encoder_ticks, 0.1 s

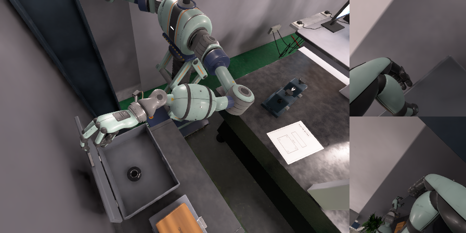R joints 87 45 -18 136 88 -70 129, 321 -66 512, -8 99 -7, 100 8 -3, 96, tips 15 -12 123, 21 106 124, 4 106 125, -13 107 122. L joints 110 76 -95 100 32 -37 55, 667 486 321, 73 20 -66, -67 0 -74, 38, tips 15 -20 125, 24 -72 125, 6 -73 125, -10 -40 66. Torso joints 419. Camera 585 726 782, -31 -40 -86, -86 51 8
3034,2563,1843,3592,3047,1251,3520,96,15,-12,123,21,106,124,4,106,125,-13,107,122,3302,2918,962,3183,2413,1625,2671,38,15,-20,125,24,-72,125,6,-73,125,-10,-40,66,419

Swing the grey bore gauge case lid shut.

3035,2564,1843,3593,3047,1250,3522,96,15,-12,123,21,106,124,4,106,125,-13,107,122,3295,2979,980,3260,2391,1614,2682,37,15,-19,124,24,-71,125,6,-73,125,-10,-40,65,419
